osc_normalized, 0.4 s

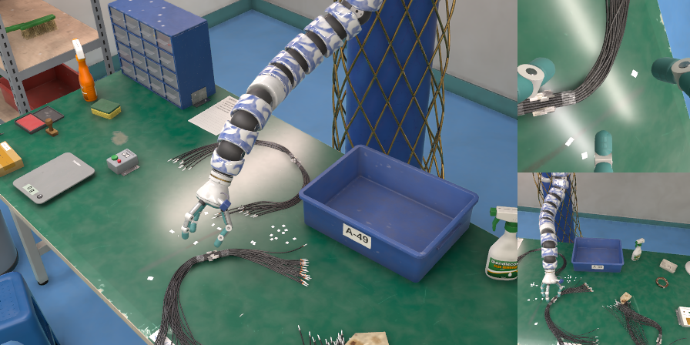R 581 -830 118, 36 -51 -78, -49 -81 31, 90, tips 0 -53 146, 46 26 146, -46 26 146. Camera 1926 -922 1364, -77 15 -62, 24 97 -6

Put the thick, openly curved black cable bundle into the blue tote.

[-0.008, -0.005, -0.093, 0.000, 0.000, -0.001, -0.26, 0.000, 0.000, 0.000, 0.000, 0.000, 0.000, 0.000, 0.000, 0.000]
